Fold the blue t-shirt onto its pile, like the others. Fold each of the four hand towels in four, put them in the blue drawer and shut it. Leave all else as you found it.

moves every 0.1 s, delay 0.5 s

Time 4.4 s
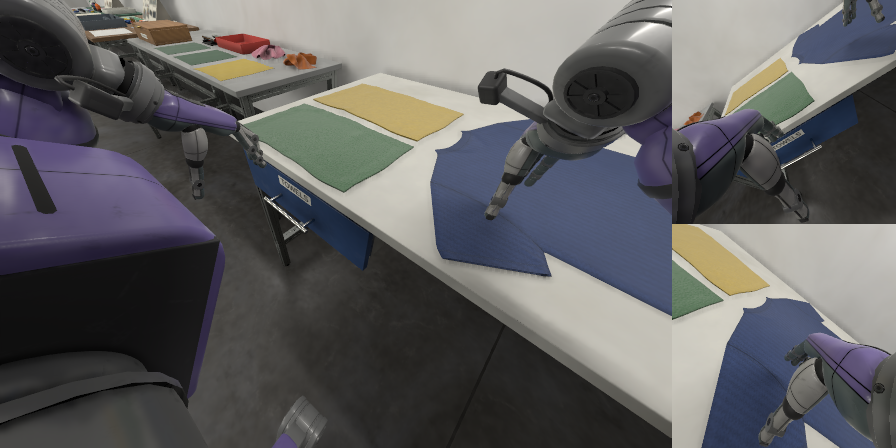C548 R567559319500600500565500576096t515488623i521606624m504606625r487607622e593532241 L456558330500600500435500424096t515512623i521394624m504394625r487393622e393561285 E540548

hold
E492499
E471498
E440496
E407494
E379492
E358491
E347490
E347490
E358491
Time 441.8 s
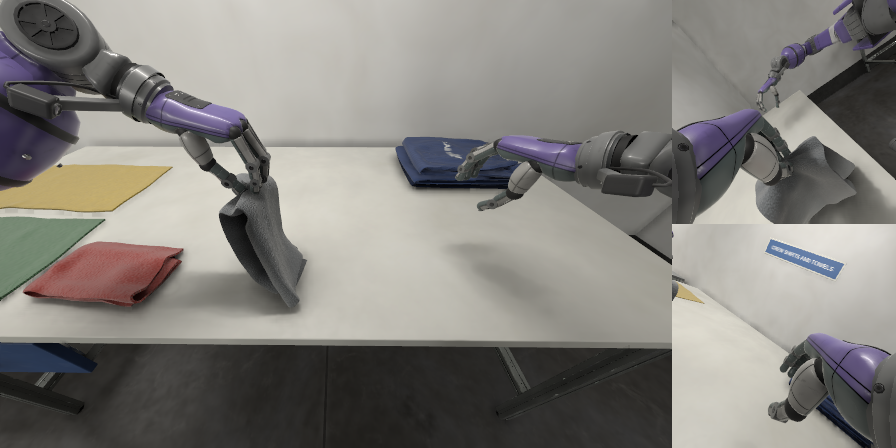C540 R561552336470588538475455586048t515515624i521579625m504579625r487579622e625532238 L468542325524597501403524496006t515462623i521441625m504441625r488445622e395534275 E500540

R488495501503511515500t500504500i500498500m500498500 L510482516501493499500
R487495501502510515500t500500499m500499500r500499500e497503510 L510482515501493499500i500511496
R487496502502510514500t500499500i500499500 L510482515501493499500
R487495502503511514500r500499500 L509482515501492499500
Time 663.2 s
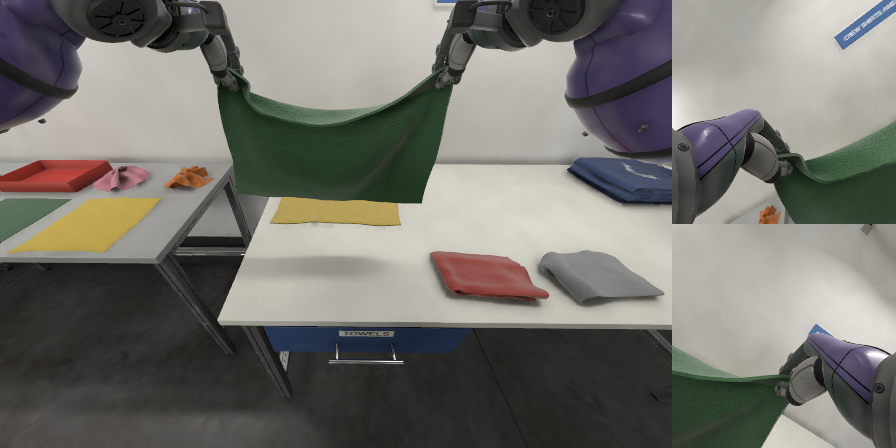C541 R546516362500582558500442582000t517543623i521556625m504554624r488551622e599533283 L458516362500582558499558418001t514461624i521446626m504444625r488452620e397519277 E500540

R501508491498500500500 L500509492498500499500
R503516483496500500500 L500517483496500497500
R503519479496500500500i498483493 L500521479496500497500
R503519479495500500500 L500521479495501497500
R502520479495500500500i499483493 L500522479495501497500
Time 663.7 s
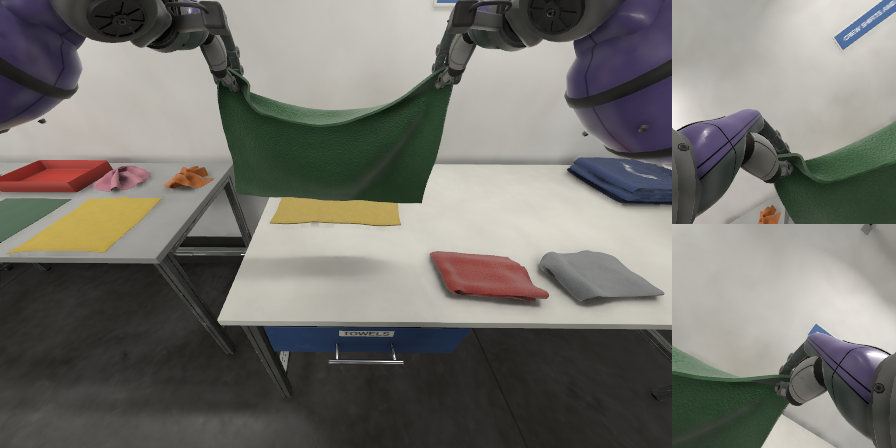C541 R546516362500582558500442582000t517543623i521556625m504554624r488551622e599533283 L458516362500582558499558418001t514461624i521446626m504444625r488452620e397519277 E500540

R503519479495500500500 L499522479495500497500
R503519480495500500500e511502488 L499521480495500497500e490504488
R503519480495500500500 L500521480495501497500
R503520479495500500500r500499500 L500521479495501497500
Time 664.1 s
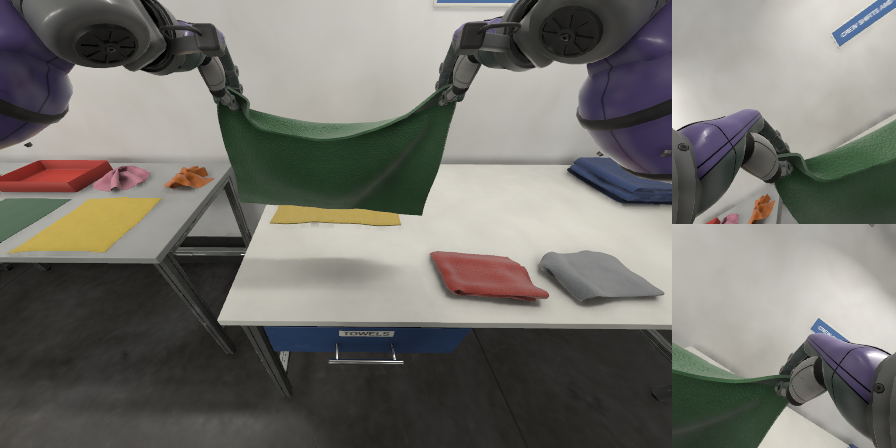C540 R547523354500585553500447585000t516543622i519556625m504553624r488551622e603536279 L458524355504585553501553415001t514461624i521446626m504444625r488452620e393522274 E500540

R503520479495500500500 L499521479495500498500
R503519479495500500500 L499521479495500498500
R503519480495500500500 L500521480495501497500
R502519480495500500500 L500521480495501497500
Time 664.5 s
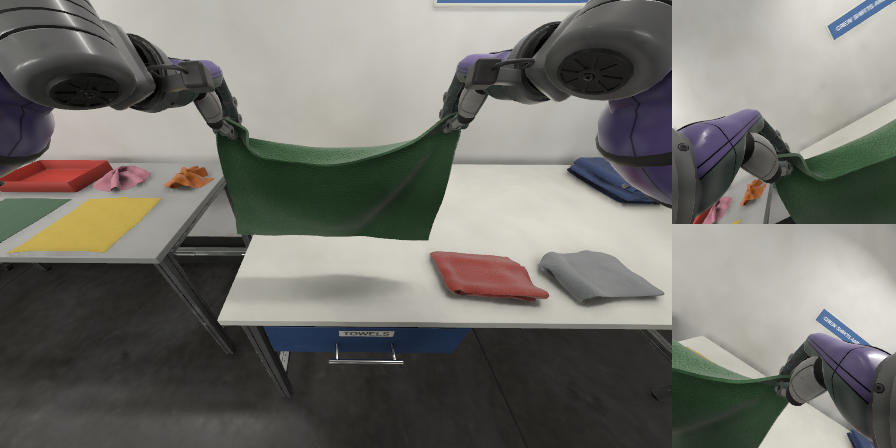C541 R548532345500588547500453588000t517543623i521556625m504554624r488551622e608538274 L458533346508588547503547412001t514461624i521446626m504444625r488452620e389525269 E500540

R502519480495500500500 L500521480495500497500
R503519480495500500500 L499521480495500497500
R503519481495500500500 L499521482495500497500
R502519491495500500500 L500520491495501499500
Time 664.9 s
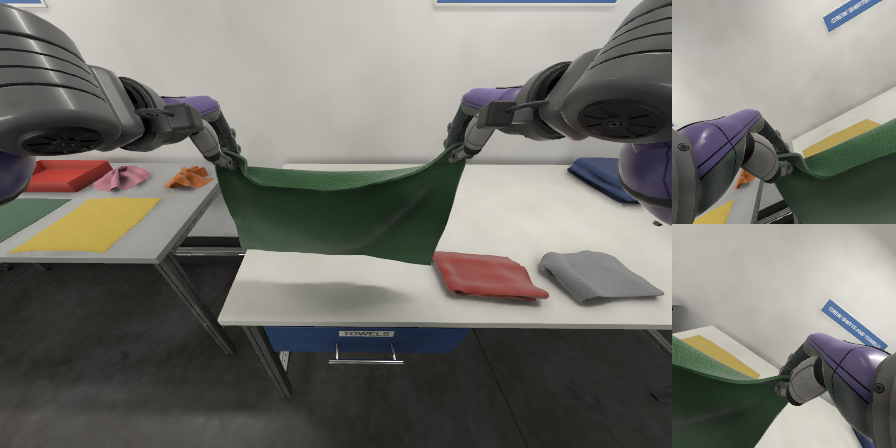C541 R549540336500591541501459591000t517543623i521556625m504554624r488550622e612540268 L458543336512590541504541409001t514461624i521446626m504444625r488452620e385528264 E500540

R501518504495500500500 L500518503495501500500
R500518510495500500500 L500518510495501500500
R499517511495500500500 L500517512495501500500e502501505
R500516515496500500500e495504506 L500516516496501500500
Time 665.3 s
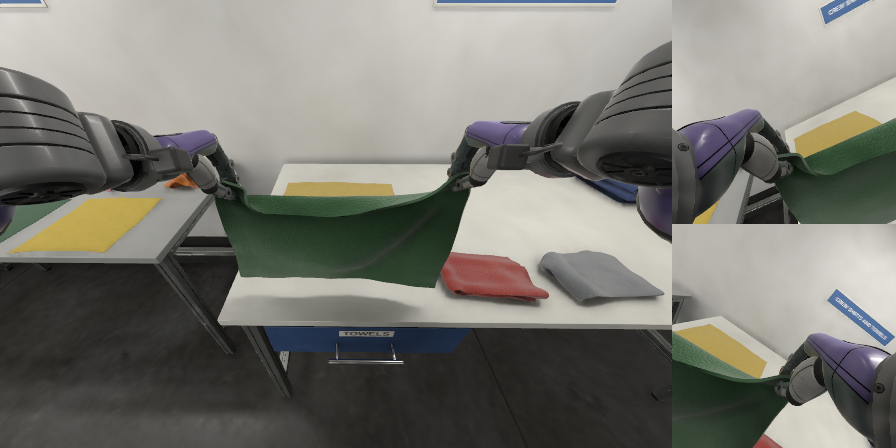C541 R550548327500594535501465594000t517543623i521556625m504554624r488550622e615542263 L458552328516592535506534406001t514461624i521446626m504444625r488452620e382531258 E500540

R501515521497500500500e495504507 L500515520497500500500
R501516524497500500500e492505509 L500516524497500500500
R500516524496500500500 L500516524497501500500
R499516524497500500500 L500516524497501500500
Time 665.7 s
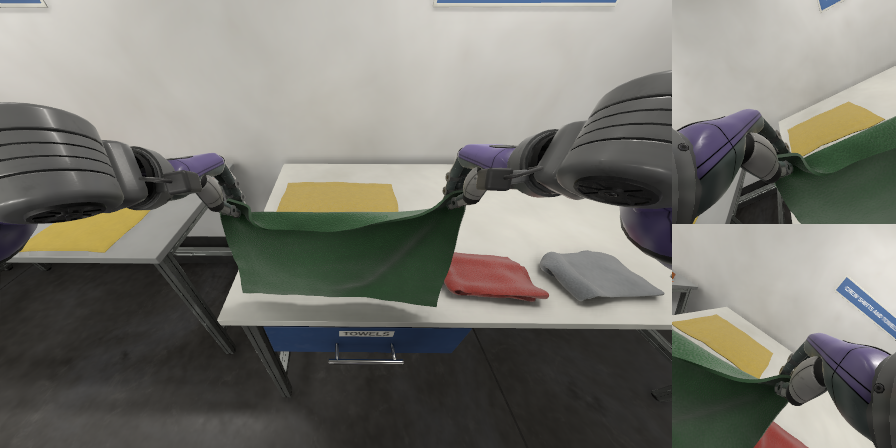C541 R550555329500596529501471596000t517543623i521556625m504554624r488550622e615544263 L458559329517594529504528404001t514461624i521446626m504444625r488452620e383533259 E500540

R500516524497500500500 L499516523497500500500
R501516523497500500500 L500515523497500500500
R500516523497500500500 L500515524497501500500
R500515522498500500500 L500516523498501500500
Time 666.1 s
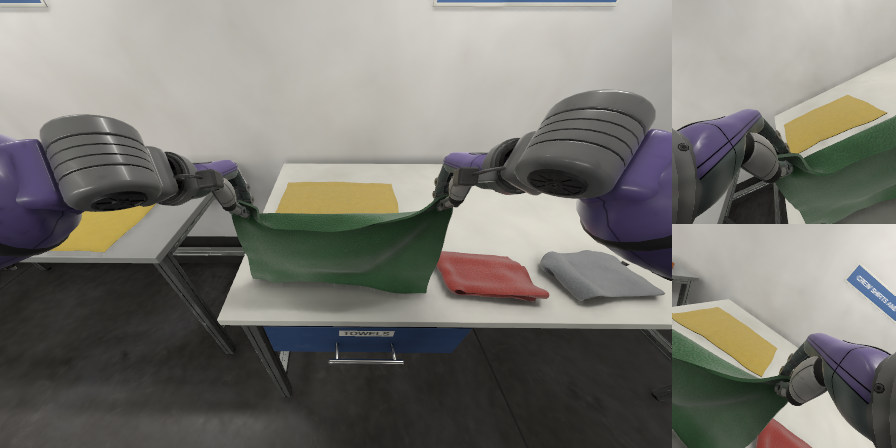C541 R550563339500597523501477597000t517543623i521556625m504554624r488550622e612547267 L458566339517596523503523403001t514461624i521446626m504445625r488452620e386534264 E500540

R500516522 L499517522
R500517521500500500500 L500516520499500500500
R500517521 L500516521
R500517521499500500500 L500517521
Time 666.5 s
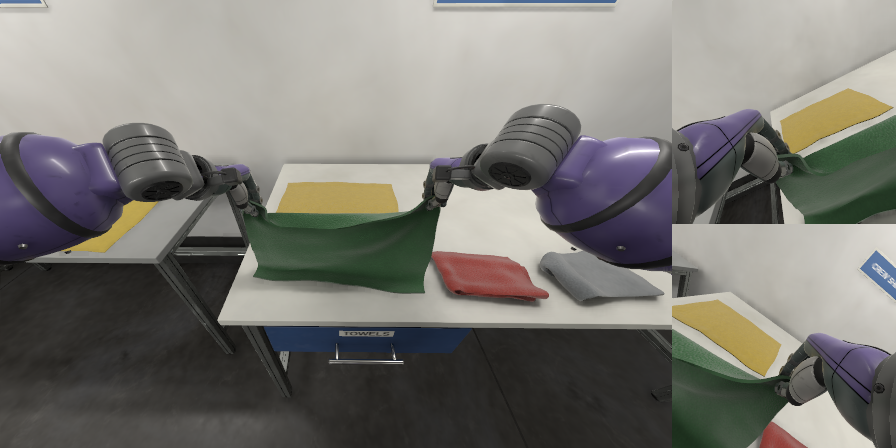C541 R550570349500598518501482598000t517543623i521556625m504554624r488550622e607550272 L458573349517597518502518402001t514461624i521446626m504445625r488452620e390537270 E500540

R500517521e491503508 L500516521500500500500e510504511
R500517521 L500517521499500500500e511503511
R501516521500500500500 L500516521
R501516521499500500500 L500516521
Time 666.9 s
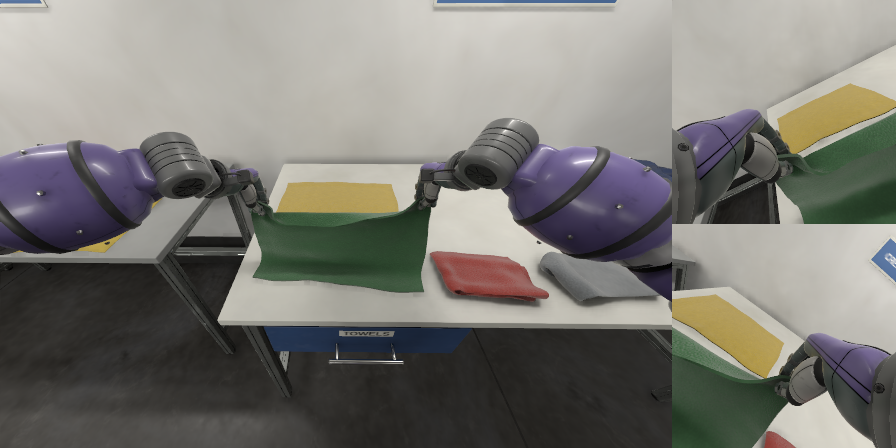C540 R550576357500599516501484599000t517543623i521556625m504554624r488550622e604552274 L458579357517597516502516401001t514461624i521446626m504445625r488452620e393539274 E500540

R500517520 L500515520500500500500
R500510512 L500509512
R500503504 L499503504
hold
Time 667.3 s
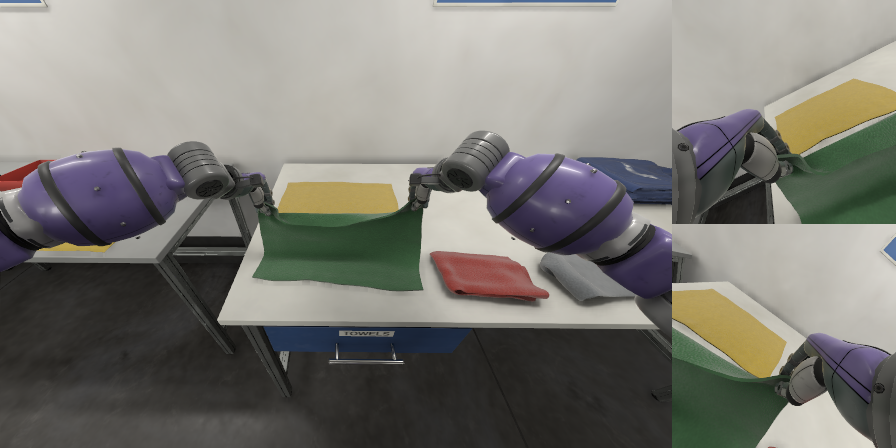C541 R550584367500599515500485599000t517543623i521556625m504554624r488550622e599554279 L458587367517597514502514401001t514461624i521446626m504445625r488452620e399542280 E500540

hold
hold
hold
hold
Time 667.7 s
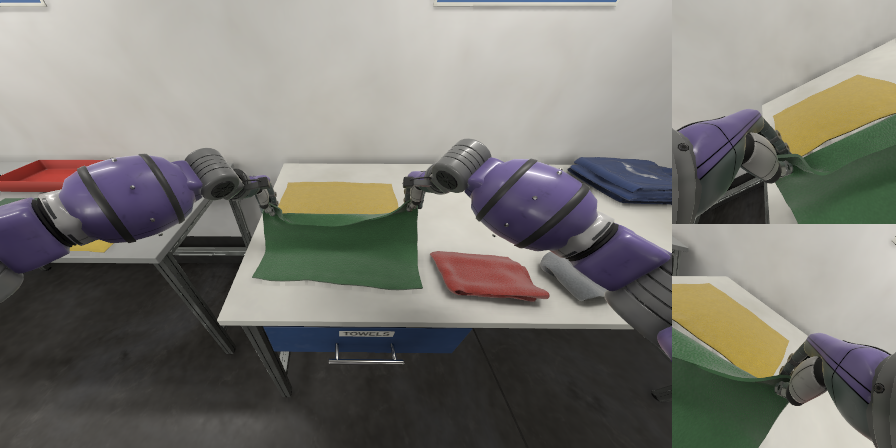C541 R551589372500599514500486599000t517543623i521556625m504554624r488550622e595556281 L458591373517597514502514401001t514461624i521446626m504445625r488452620e403544282 E500540

hold
hold
R500502493502501500500 L499502497502500500500
R500503486504501500500 L499504493504500500500
R500504483505501500500 L498505490505501500500
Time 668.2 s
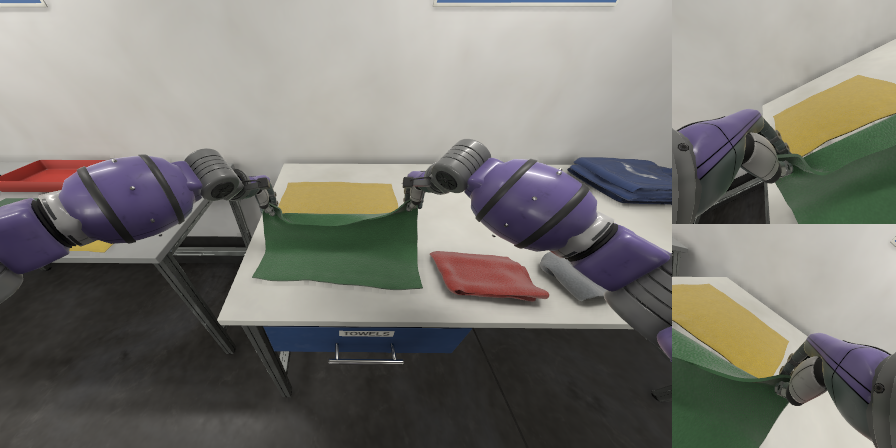C540 R550588372500599514500486599000t517543623i521556625m504554624r488550622e595556281 L458591373517597514502514401001t514461624i521446626m504445625r488452620e402544282 E500540

R500504484506502500500 L498504490505501500500
R499505484506502500500 L498505490505501500500
R499505484505502500500 L498506490506500500500
R500508481507502499500 L497508488508500500500
R500511480509501499500 L498510485509500499500
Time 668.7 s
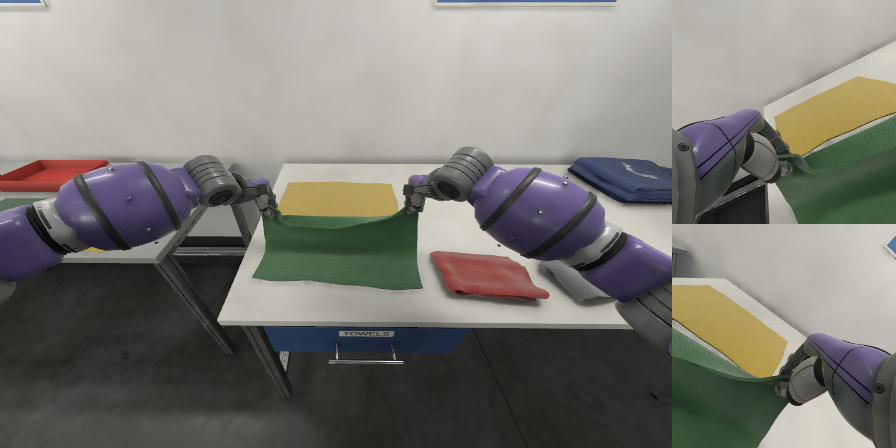C541 R550589369500598518501482598000t517543623i521556625m504554624r488550622e597557279 L458592371517597518502518402001t514461624i521446626m504445625r488452620e401545281 E500540

R500513479509501499500 L498510484509500499500
R500513479509501499500e510508481 L498510484510500499500
R499513479510502500500e509508482 L498511484510500500500
R499512480510502500500 L498511484510500500500e493512484
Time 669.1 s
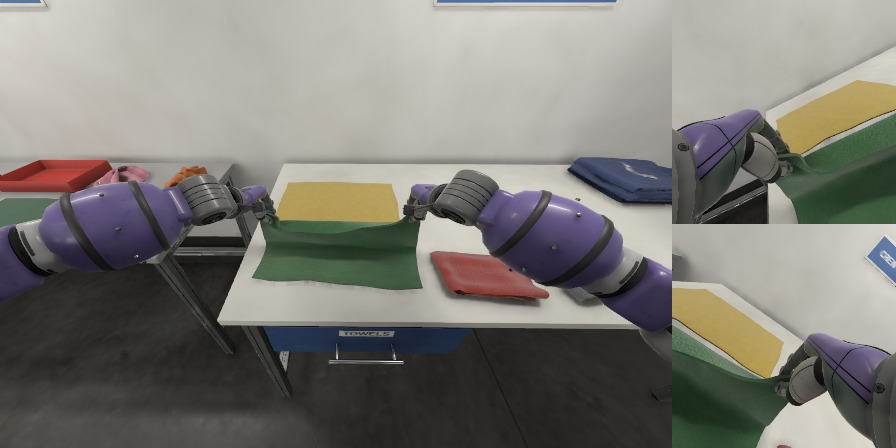C541 R550592361501596529505471596000t517543623i521556625m504554624r488550622e603561271 L456595366517594528501528404001t514461624i521446626m504445625r488452620e396549275 E500540

R500515480509501499500 L498513484509500500500
R500515482508500499500 L499513486508500500500
R500517482508500499500 L499514486508500501500
R500517482508500499500 L499514486508500501500
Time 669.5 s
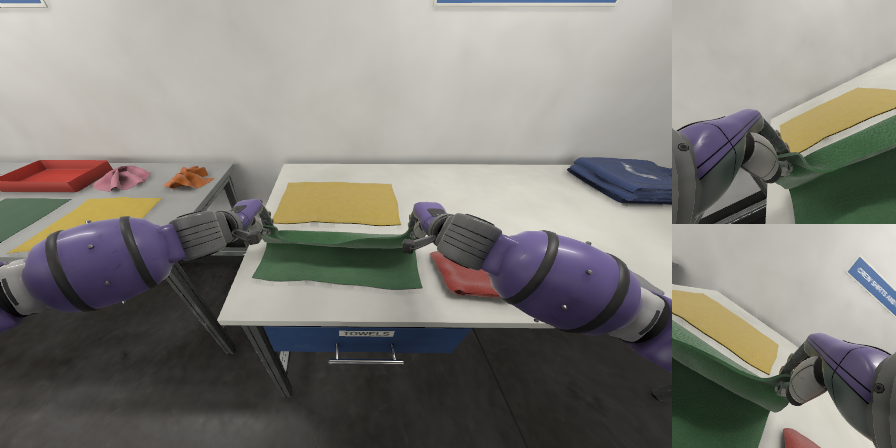C541 R550596354503591540505460591000t517543623i521556625m504554624r488550622e606565265 L456599361519590540501540408001t514461624i522446626m504444625r488452620e392554269 E500540

R500516482508500499500 L499513486508500501500
R500515483507500500500 L498513487507500501500
R500510490504500500500 L499509492505500501500
R500504497 L499503497502500500500
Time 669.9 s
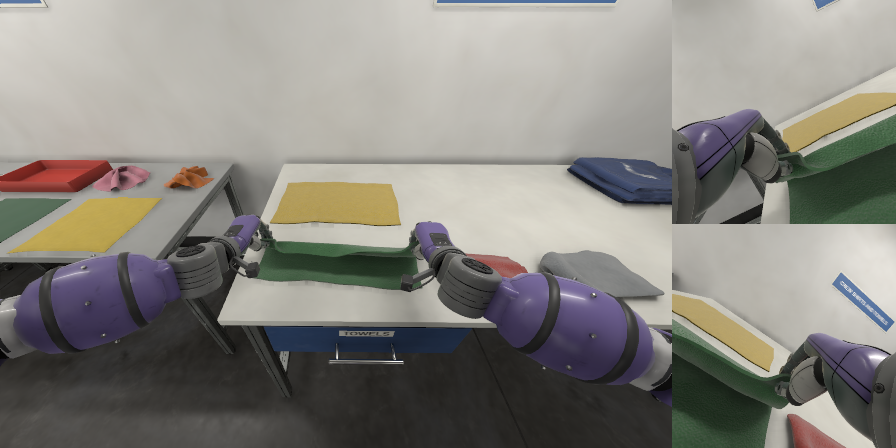C541 R550603345504584554506446584000t517543623i521556625m504554624r488550622e609570255 L455604354518583552501553415001t514461624i522446626m504444625r488452620e390561261 E500540

hold
hold
hold
L500500501
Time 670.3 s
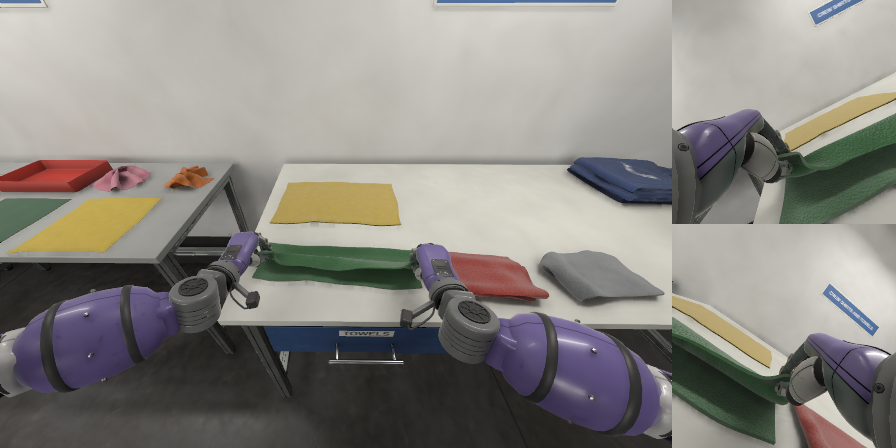C540 R549609339504579561506439579000t517544623i521556625m504554624r488550622e610574249 L455609349517578560500561421001t514461624i522446626m504444626r488452620e389566256 E500540

hold
hold
hold
hold
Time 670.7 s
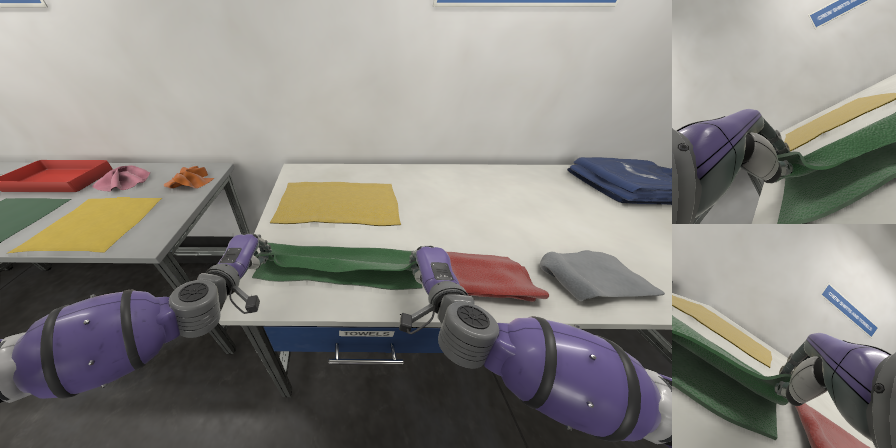C541 R549609339504579561506439579000t517544623i521556625m504554624r488550622e610574249 L455609349518578560500561421001t514461624i522446626m504444626r488452620e389566256 E500540

R501501496 L499501495
R501502492 L499502491
R501502490 L499503489
R501502490 L499502490
